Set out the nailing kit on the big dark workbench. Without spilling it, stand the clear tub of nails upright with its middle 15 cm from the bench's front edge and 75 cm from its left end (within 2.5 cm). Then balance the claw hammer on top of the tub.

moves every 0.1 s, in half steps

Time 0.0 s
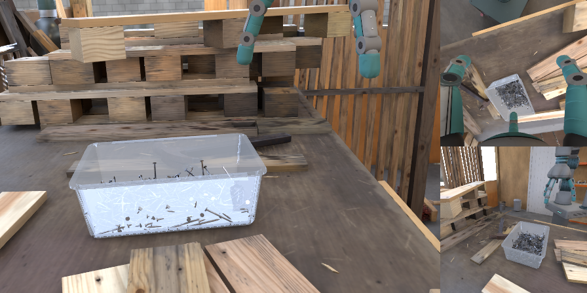C518 R536515395500600500430500429185t500394679i591553679m409553679e640419388

hold
Rt500498499i502501499m498501499
Rt500490495i509505495m491505495
Rt500481487i517510488m483510488
Rt500477482i521512484m479512484
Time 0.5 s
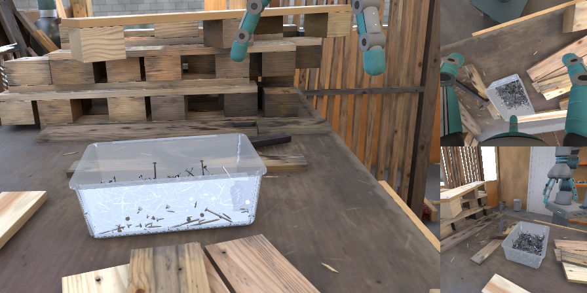C518 R536515395500600500430500429185t500381671i602559672m398559672e640419388

Rt500482485i517510486m483510486
hold
Rt500497497
hold
Rt500503503i499499501m501499501
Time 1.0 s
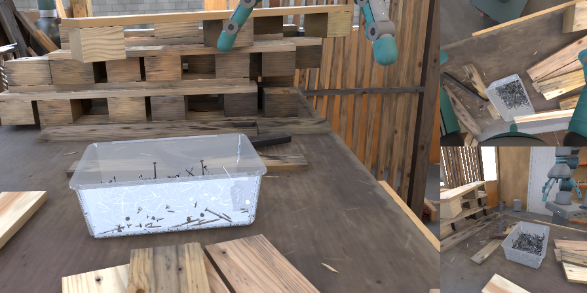C518 R536515395500600500430500429185t500367659i615566662m385566662e640419388

R486506506500506500500t500504503i496498503m504498503
R461514518500516500500t500511507i486492510m514492510
R440524526500526500500t500505503i494496505m506496505
R426528532500534500500t500511506i485491509m515491509
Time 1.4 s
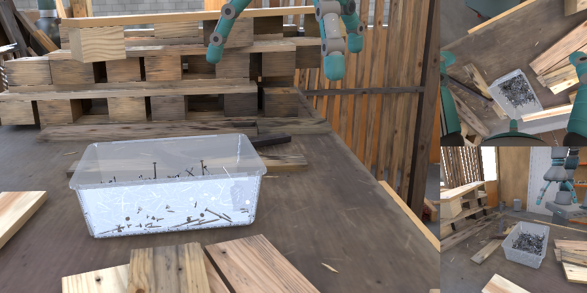C518 R526519399500600500420500440185t500376665i606561668m394561668e632421388

R421530534500536500500t500496498i506503495m494503495
R418532538499536502500
R418534536501536502500
R420536536501536502500
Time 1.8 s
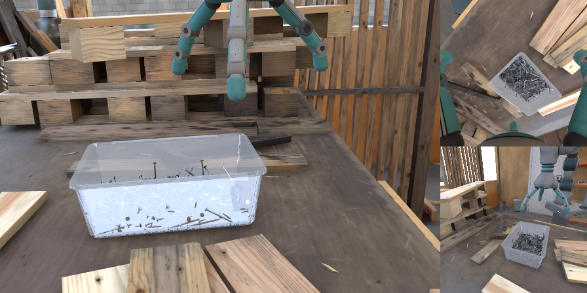C518 R509526407501600500407501464185t500372663i611564664m389564664e613429389

R421540533501536502500
R426546532501534502500
R444552525499526502500
R469554514499514502500
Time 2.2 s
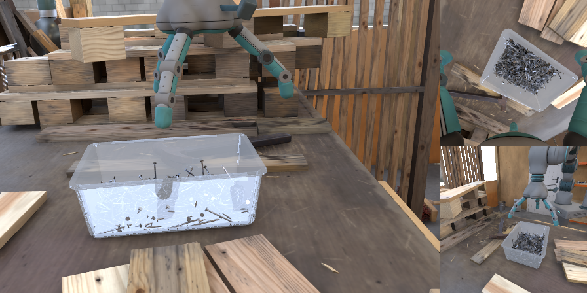C518 R495535412501600500401501485185t500372662i612564664m388564664e597440392

R486538506
R495516503
hold
hold
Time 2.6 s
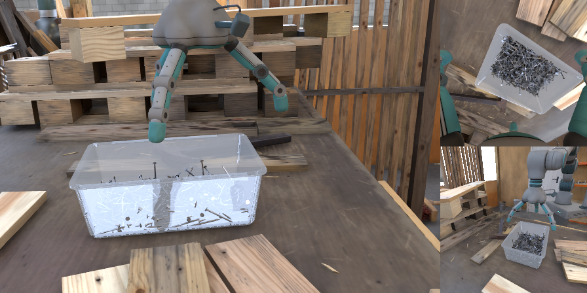C518 R493540413500600500401500487185t500372662i612564664m388564664e595442392

hold
R502504499
R502528501
R503554503
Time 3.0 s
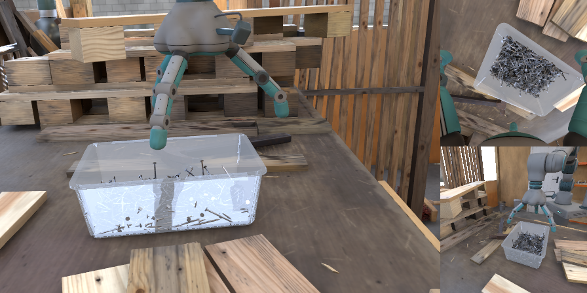C518 R494544413500600500401500486185t500372662i612564664m388564664e594443392

R503572503
R501570502
R502560501
R500540500
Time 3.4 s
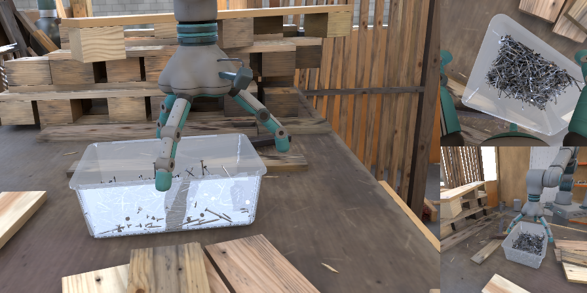C518 R494558414500600500401500486185t500372662i612564664m388564664e591447392

R500518500
R500506500
hold
Rt500505504i494497504m506497504
Rt500511509i489494509m511494509
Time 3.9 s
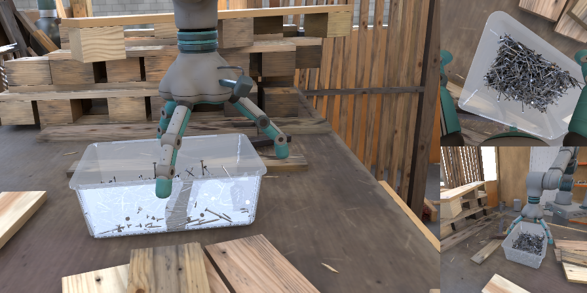C518 R494560414500600500401500486185t500373663i611564664m389564664e590448392

hold
Rt500510508i490494509m510494509
Rt500510507i500500499m499501499
Rt500510506m499501498
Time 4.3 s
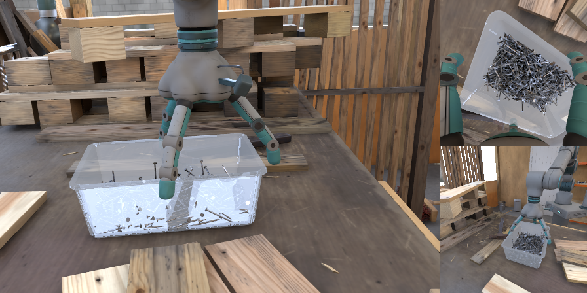C518 R494560414499600500401499486185t500384673i604559671m395559671e590447392

Rt500509505
Rt500508502
Rt500506501i502501499
Ri502502499
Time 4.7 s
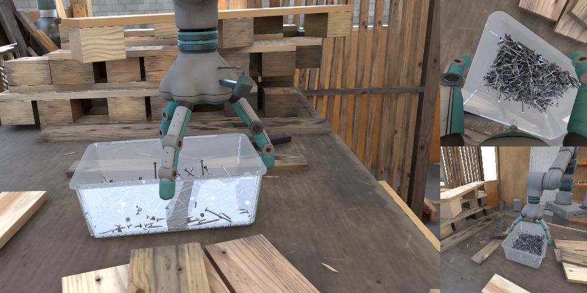C518 R494560414500600500401500486185t500397679i604560669m394561668e590447392

Rt500500501
Rt500499500
hold
Rt500502500
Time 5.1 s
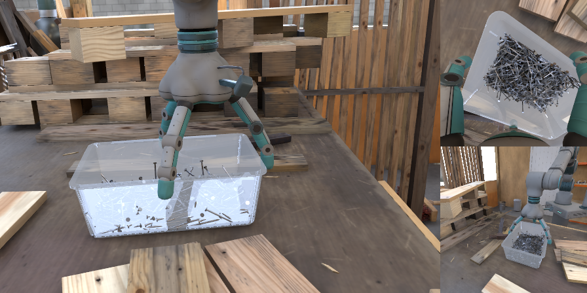C518 R494560414500600500401500487185t500397679i606562668m394561668e590448392

Rt500501500
hold
Rt500499500
hold
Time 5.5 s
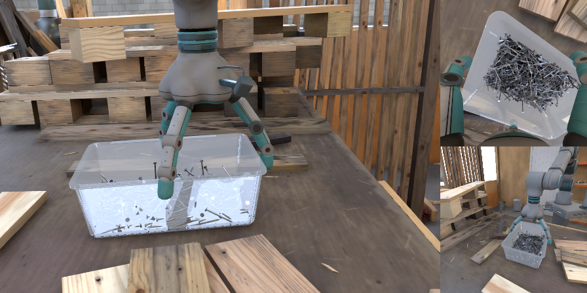C518 R494560414500600500401500487185t500398679i606562668m394561668e590448392

hold
Rt500493497i494496504m505498503
Rt500503501i482489509m517491509
Rt500517504i468481513m532482513
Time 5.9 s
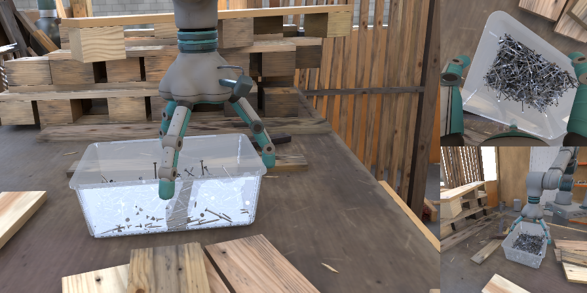C518 R494560414500600500401500487185t500394678i602559670m396559670e590447392

Rt500528506i458476512m542476513
Rt500523504m541479511
Ri461483510m540483510
hold
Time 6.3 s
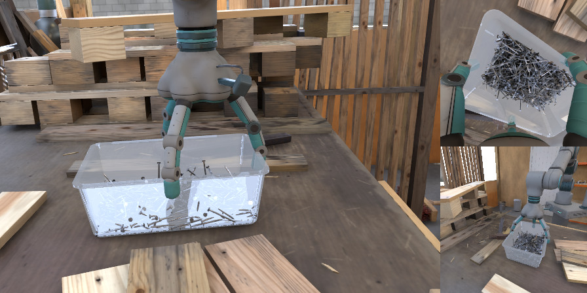C518 R493559414499600500401499487185t500411682i597550673m402551673e590447392

Rt500514502
Ri463485509m538485509
Rt500507502i472490509m529490509
Rt500499500i481495507m519495507
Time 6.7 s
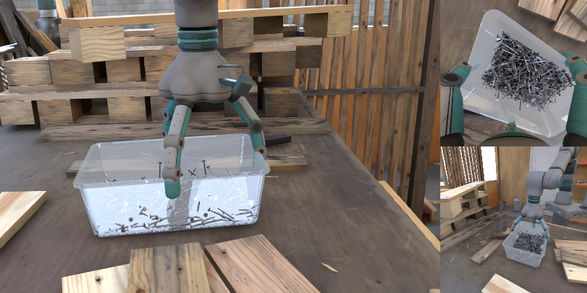C518 R494559414499600500401499487185t500410682i597550673m402551673e591447392

Rt500492498i490501504m510501504
Rt500488497i495503502m504504502
Rt500496499i489500504m511500504
Rt500511503i472489509m528489509
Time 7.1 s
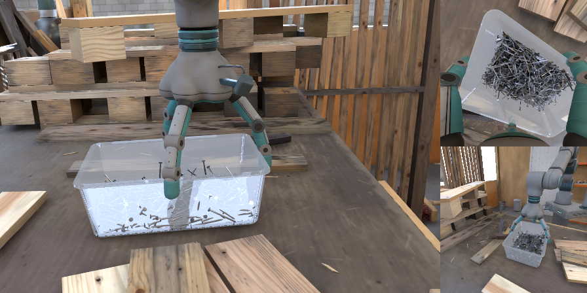C518 R494560414499600500401499487185t500400680i600553673m399553672e591447392

Rt500524504i460482510m540482510
Rm540482510
Ri461484509m540484510
Rt500506502i470490509m530490510
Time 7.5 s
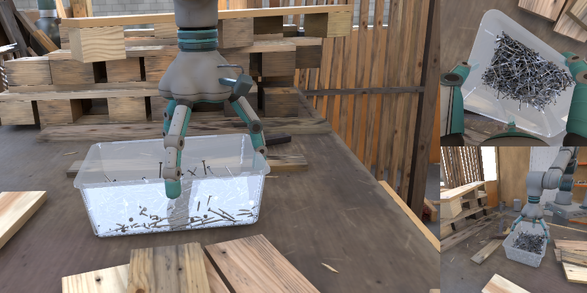C518 R494559414499600500401499486185t500410682i597550674m402550673e590447392

R500500500500500500500t500500501i478494508m523495508
hold
R500500500t500503501m523494508
Ri477494508
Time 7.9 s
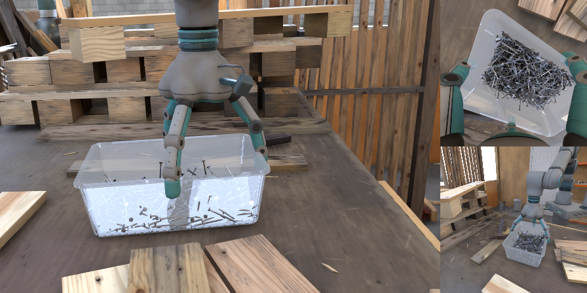C518 R494559414499600500401499487185t500407682i599550673m401550673e591447392

hold
Rt500510502i469490509m530490509
Rt500515502i462486509m538486510
Rt500516502i461485509m539485510
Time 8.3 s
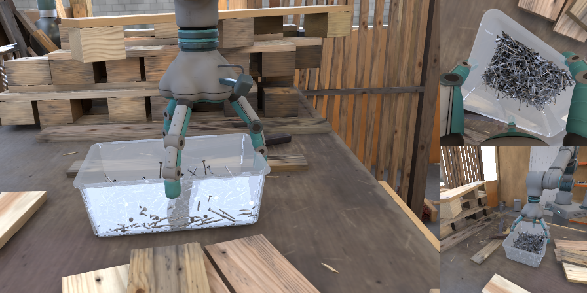C518 R494559414499600500401499487185t500409682i598550674m401550673e591447392

Ri461485509m540485510
Rt500509502i468490509m533489509
Rt500501500i478495507m523495507
Rt500493499i487501505m514500505
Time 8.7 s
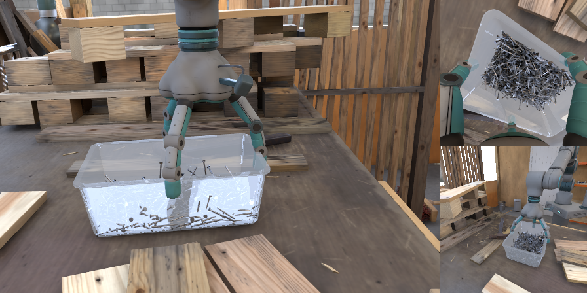C518 R494559414499600500401499487185t500409682i597550674m401550673e591447392

Rt500488497i495505502m506505502
hold
Rt500504501i480495507m520495507
Rt500521504i464484509m536484510
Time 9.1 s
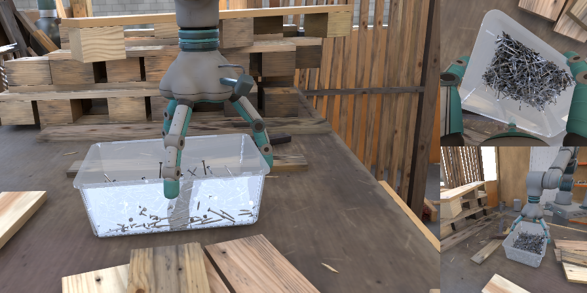C518 R494559414499600500401499487185t500399679i600553673m399553672e591447392

Rt500524505i460482510m540482511
Rt500517503i461484510m539484510
Rt500509502i468489509m532489509
Rt500501500i478495507m523495507
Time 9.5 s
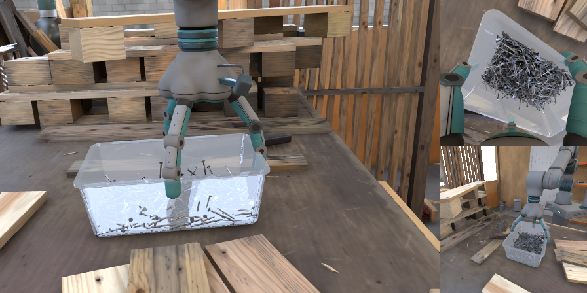C518 R494559414499600500401499487185t500409682i597549674m402550673e590447392

Rt500495498i486499505m515499505
Rt500491497i492503503m509503503
Rt500488497i496505501m505505502
Rt500497500i487500505m513499505
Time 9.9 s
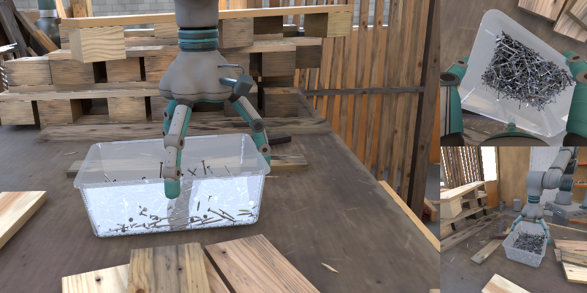C518 R494559414499600500401499487185t500400679i600552673m400552672e591447392

Rt500514504i472490509m528490510
Rt500525505i460482510m540482510
Rt500521504i460483510m540483510
Ri460484509m540484509
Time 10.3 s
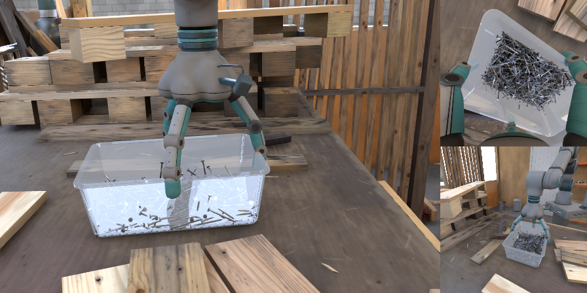C518 R494559414499600500401499487185t500410682i598549674m402549673e591447392

Rt500508502i468489509m532489509
Rt500501500i477495507m523495507
Rt500496499i485499506m515499506
Rt500492497i491503503m509503503
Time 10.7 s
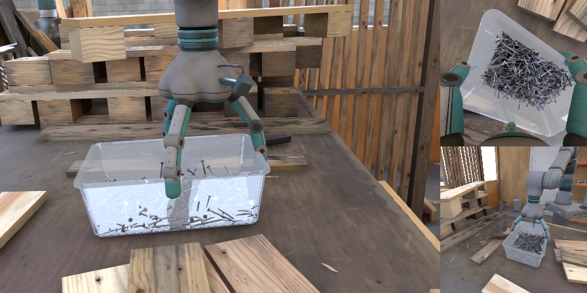C518 R494559414499600500401499487185t500407681i598549674m401550673e591447392

Rt500489497i496506502m505505502
Rt500497499i487499505m513499505
Rt500513504i471489509m529489510
Rt500525505i459482510m540482510
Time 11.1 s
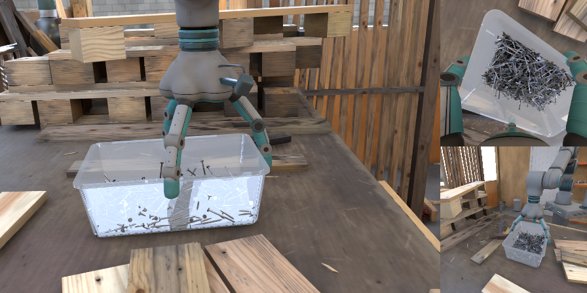C518 R494559414499600499401499487185t500403680i600552673m400552672e591447392

Ri460483510m540483510
Ri461484509m540484509
Rt500510502i466488509m534488509
Rt500506501i471491508m529491508
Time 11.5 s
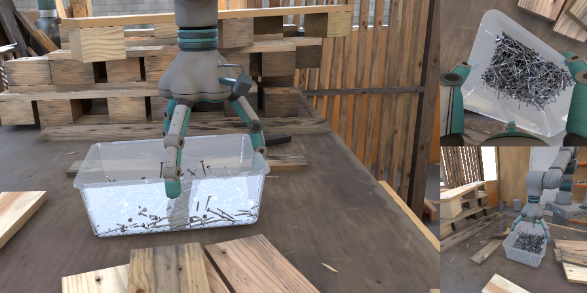C518 R494559414499600500401499487185t500409682i597549674m402549673e591447392

Rt500501500i478495507m522495507
R500496500t500494499i487500505m513501505
R500492500t500489497i493504502m507504502
R500488500t500488497i497505501m504506501
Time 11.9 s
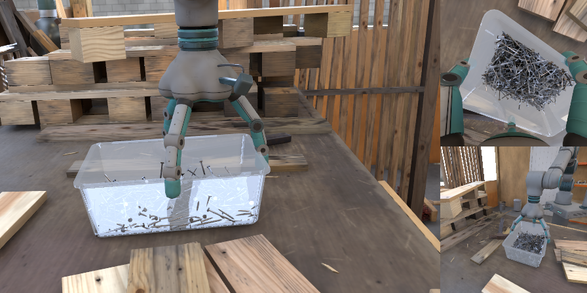C518 R494559414499600500401499487185t500403681i599551673m400551673e591447392

R498482499t500499500i486498505m515498506
R496478501t500517504i470488509m531487510
R498482499t500526505i460482510m540481510
Ri460483509m540483509
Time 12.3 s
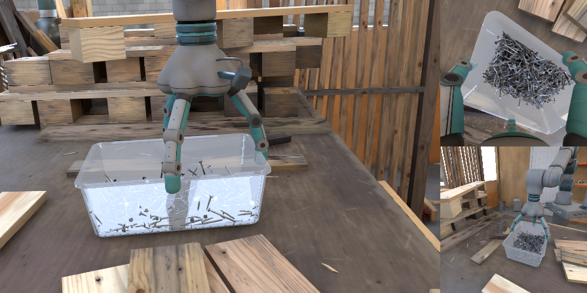C518 R494557414501600500401501487185t500408682i598550674m401550674e591447392

Ri462485509m538486509
R500500500500500500500t500510502i469489508m531490508
hold
hold
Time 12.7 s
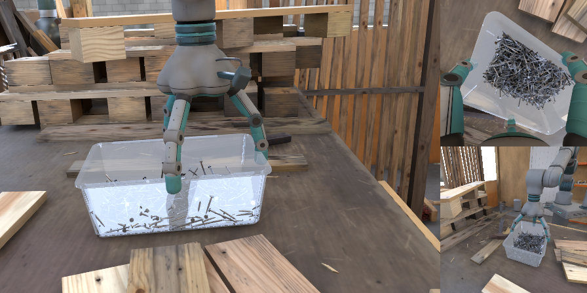C518 R494557414501600500401501487185t500407682i598549674m402549674e590447392

hold
hold
Rt500509502i471491508m529491508
Rt500503501i478495507m522495507
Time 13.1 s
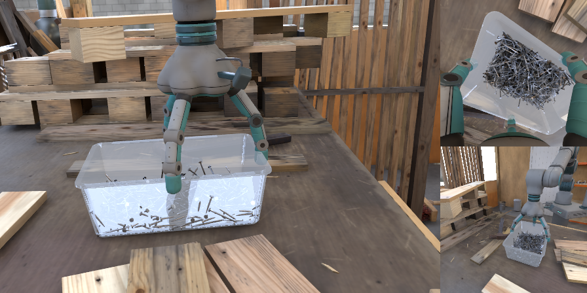C518 R494557414501600500401501487185t500407682i598549674m402550674e591447392

Rt500498499i485499505m516499505
Rt500495499i489501504m511502504
Rt500493498i492502503m509503503
Rt500498500i486499505m514499505
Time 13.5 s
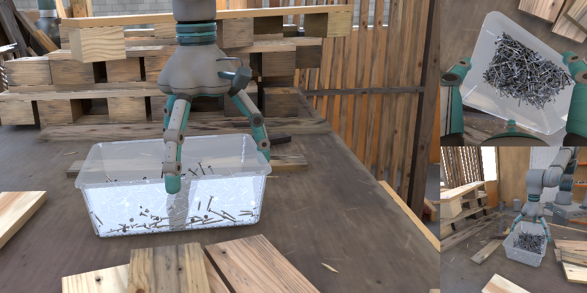C518 R494557414501600500401501487185t500402680i599551674m400551673e591447392

Rt500513502i471490508m529489508
Rt500522504i461484509m539483510
Rt500519503i460484509m539484509
Rt500512502i466487508m534488509
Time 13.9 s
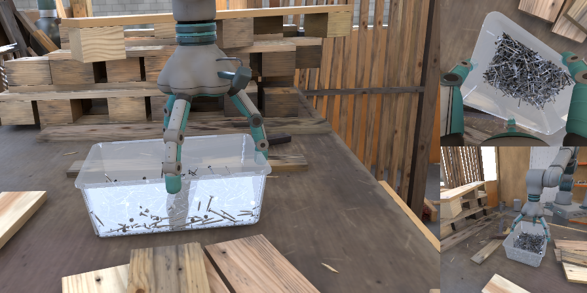C518 R494557414501600500401501487185t500408681i597550674m401550673e590447392

Rt500504501i476493507m525493508
Rt500498500i483497506m517498506
Rt500494499i489501504m512501504
Rt500492498i493503503m508503503
